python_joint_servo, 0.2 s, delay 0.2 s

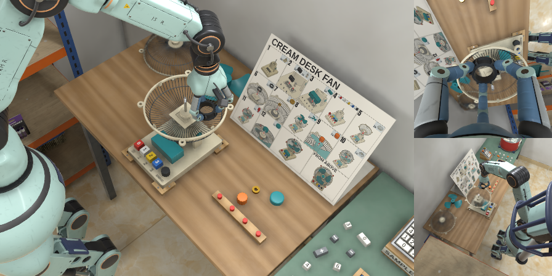R joints 28 22 98 4 52 -163, 436 -236 240, 1 -1 -100, -68 74 -2, 42, tips 0 -26 146, 27 16 147, -25 15 146. Torso joints 278. Base. Camera -75 -794 1168, 39 43 -81, 74 -67 0
arm.servo_j([0.491, 0.392, 1.714, 0.077, 0.901, -2.849])
arm.gripper.move(0.042)
arm.move_thumb(0.000, -0.026, 0.146)
arm.move_index(0.027, 0.016, 0.147)
arm.move_middle(-0.025, 0.015, 0.146)
torso.move(0.278)
base.move(0.000, 0.000, 0.000)

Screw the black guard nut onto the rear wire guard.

arm.servo_j([0.348, 0.315, 1.825, 0.069, 0.867, -2.827])
arm.gripper.move(0.027)
arm.move_thumb(0.000, -0.008, 0.138)
arm.move_index(-0.001, -0.002, 0.131)
arm.move_middle(0.001, 0.002, 0.133)
